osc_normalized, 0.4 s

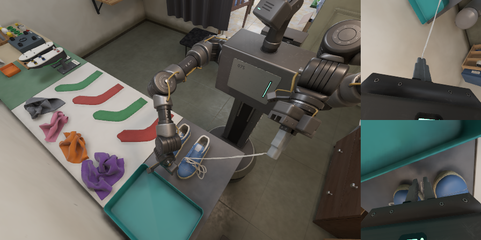R 615 -110 47, 0 0 -100, -6 -100 0, 14. L 496 204 511, 78 6 -63, -48 71 -52, 0. Base. Camera 767 147 920, -41 -39 -83, -65 76 -4

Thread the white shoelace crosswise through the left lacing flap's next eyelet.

[0.000, 0.000, 0.000, 0.000, 0.000, 0.000, 0.75, -0.003, 0.077, 0.126, 0.000, 0.000, 0.000, 1.00, 0.000, 0.000, 0.000]
